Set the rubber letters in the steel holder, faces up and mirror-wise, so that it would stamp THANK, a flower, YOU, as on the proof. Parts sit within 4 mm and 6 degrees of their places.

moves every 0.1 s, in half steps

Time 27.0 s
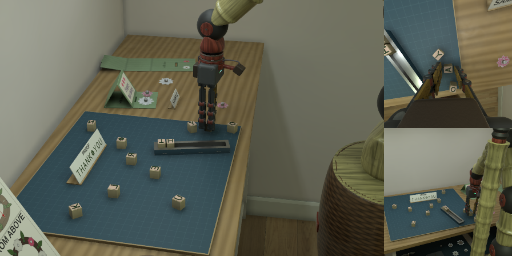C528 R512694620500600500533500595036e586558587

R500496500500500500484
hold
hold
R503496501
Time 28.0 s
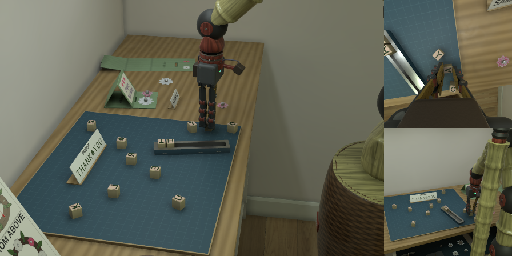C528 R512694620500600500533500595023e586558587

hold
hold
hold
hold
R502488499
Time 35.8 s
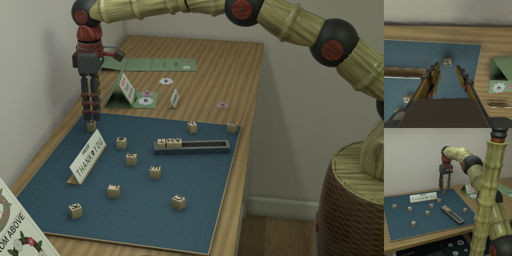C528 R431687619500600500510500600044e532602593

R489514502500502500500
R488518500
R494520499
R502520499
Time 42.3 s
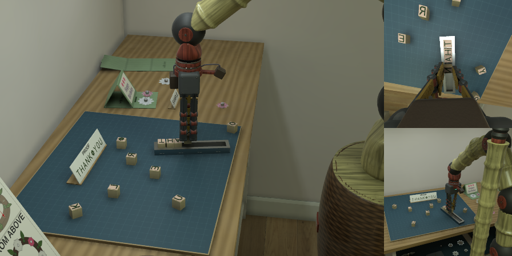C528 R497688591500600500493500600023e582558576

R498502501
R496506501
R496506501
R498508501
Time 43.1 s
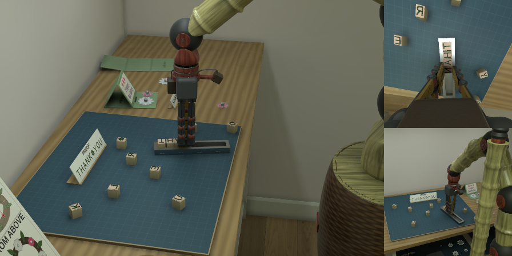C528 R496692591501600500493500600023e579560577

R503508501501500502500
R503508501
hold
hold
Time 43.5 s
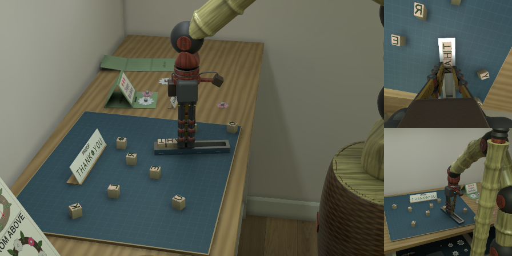C528 R496693591500600500493500600023e578560577

R501498502
hold
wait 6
R503496501500500500510
R503496501500500500509
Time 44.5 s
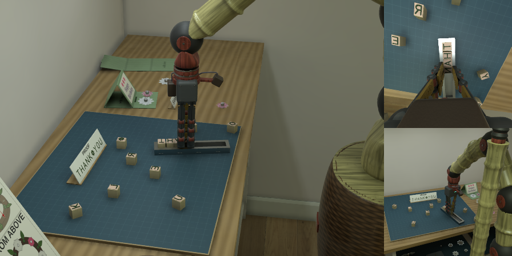C528 R496693591500600500493500600023e578560577

hold
hold
hold
hold
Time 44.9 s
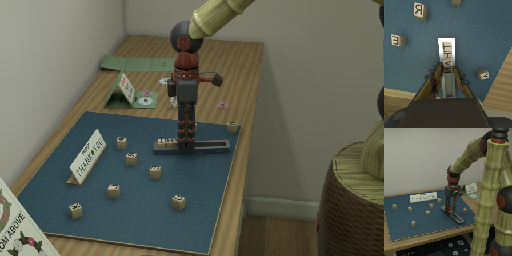C528 R496693591500600500493500600032e578560577

hold
R501492502
R502482503498500501512
R493472490498490501500
R479464471500474500500
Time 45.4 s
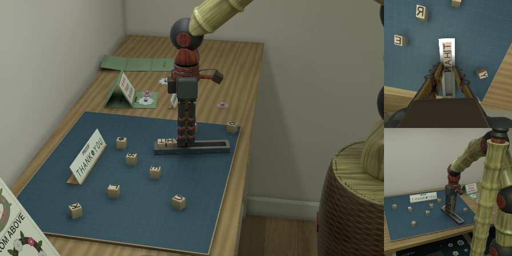C528 R495690590500600500490500600033e579559576

R458464447500458500500
R441472429500444500500
R434480419500436500500
R431486416500432500500
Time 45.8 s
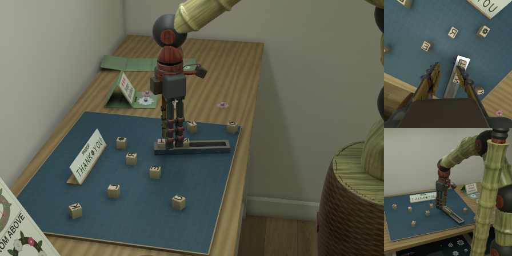C528 R484685577500600500455500589044e574561571

R433490417500432500500
R433492417498432501500
R433492417498432501500
R433494417499432503500
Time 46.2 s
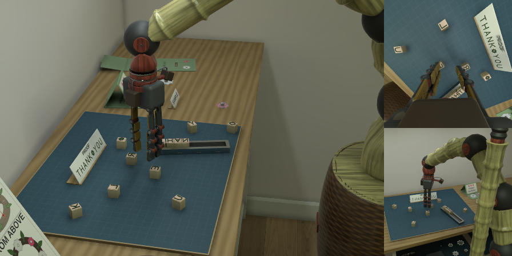C528 R470684560501600500419501558044e563567565

R433498417499432503500
R433498417498432501500
R432500418498432501500
R432500418498432501500
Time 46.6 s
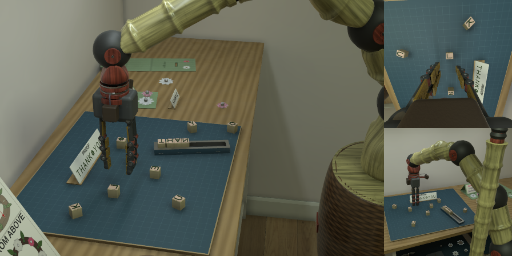C528 R455684542501600500401501513044e552576557

R433502417498432501500
R434502419499434503500
R440504424499438503500
R449506438499446503500
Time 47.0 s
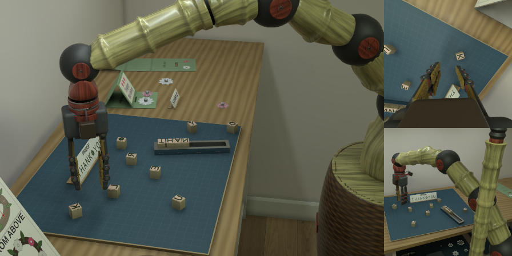C528 R441685525501600501406501467044e541589548

R463506455498460501500
R477506472498476501500
R488500486498488501500
R499498496
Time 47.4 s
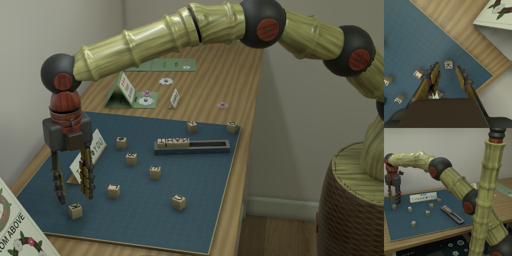C528 R435687518501600500415501448044e535597544

hold
hold
hold
R502498503498500501492
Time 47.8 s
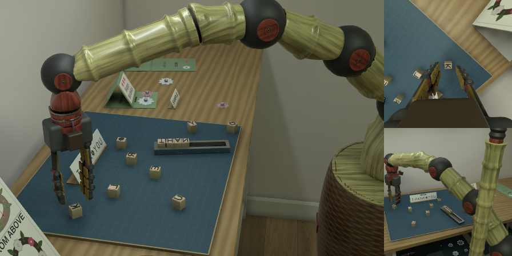C528 R435687518501600500415501448044e535597544

R504506502
R503516501
R504526499501500502500
R503532501
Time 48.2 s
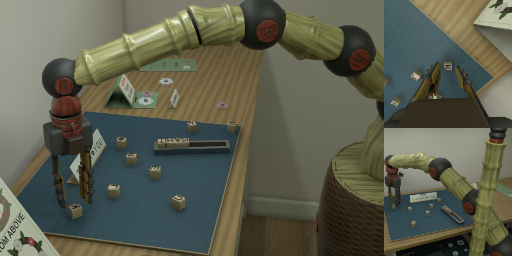C528 R435690518500600500415500448039e535598544

R504524502
R503512501
hold
hold
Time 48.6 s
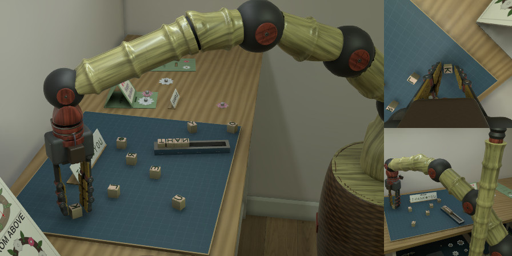C528 R435694518500600500415500448036e535599544

hold
R502496503500500500484
hold
hold
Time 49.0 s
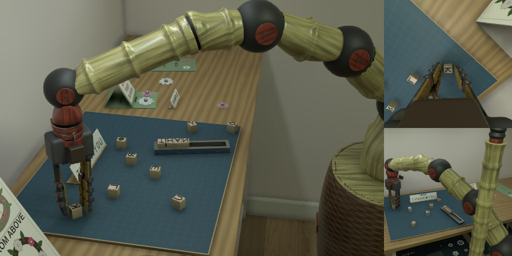C528 R435694518500600500415500448036e535599544

hold
hold
hold
hold
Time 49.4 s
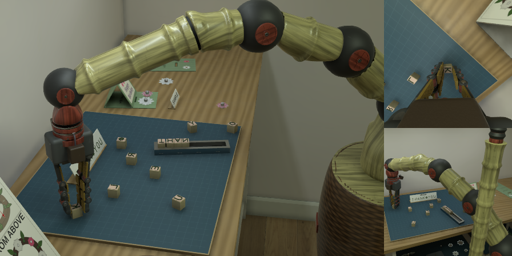C528 R435694518500600500415500448024e535599544

hold
hold
R504496502500500500495
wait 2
R503496501
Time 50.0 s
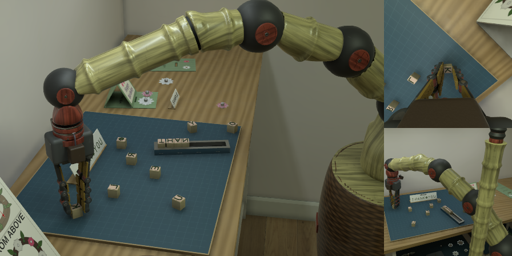C528 R435694518500600500415500448023e535599544

hold
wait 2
R504484502
R506470506498502501500
R514448514498510501500
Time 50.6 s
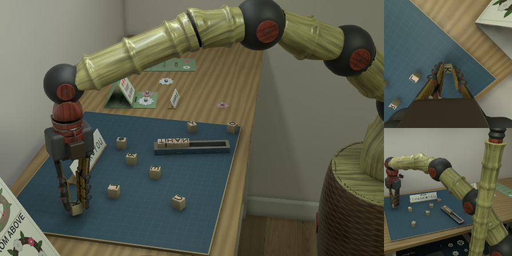C528 R436691518500600500414500449023e535598544

R526432528500522500500
R546426549500538500500
R562434565500550500500
R572446577499558498500
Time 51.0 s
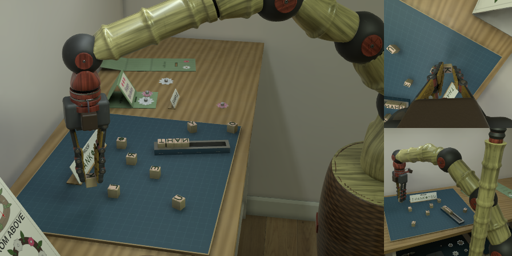C528 R445678528499600500403499475023e545584550

R573456581499562498500
R574468583501566497500
R576476582501566497500
R577482584501566497500
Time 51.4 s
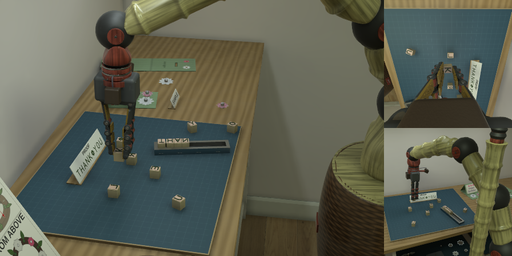C528 R460672545499600499402499521023e558570558

R578484585501566497500
R578488585501568497500
R578494585500568500500
R578502585500566500500
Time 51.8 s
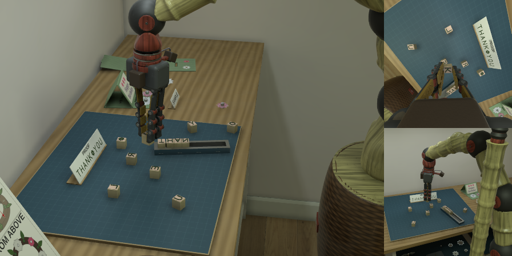C528 R476671562499600499423499564023e572561565

R578504585501566497500
R577510584501566497500
R576518582502566499500
R576530582502564499500
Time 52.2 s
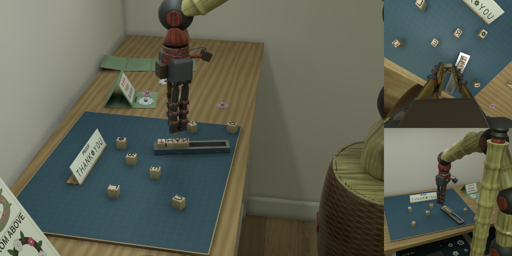C528 R491674579499600500460500592023e583556571

R571540578500560500500
R558552562499548498500
R541554545502534499500
R524546525502520499500
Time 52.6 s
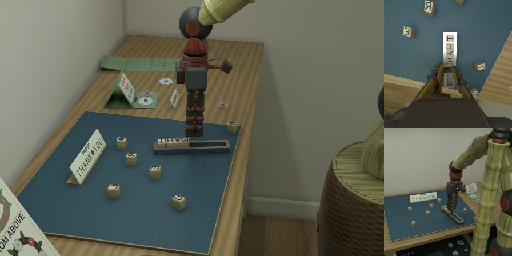C528 R502685590500600500490500600023e587556575

R510532512
R505514504500502500500
hold
hold
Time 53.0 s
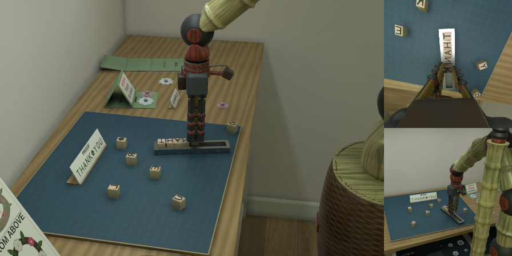C528 R502688591500600500493500600023e585557576

hold
hold
R500500500
R497504499
R496506501
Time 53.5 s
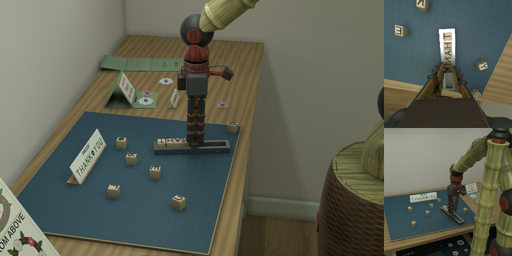C528 R502689591500600500492500600023e585557576

R496506501
R496506501
R498508501
R501508504
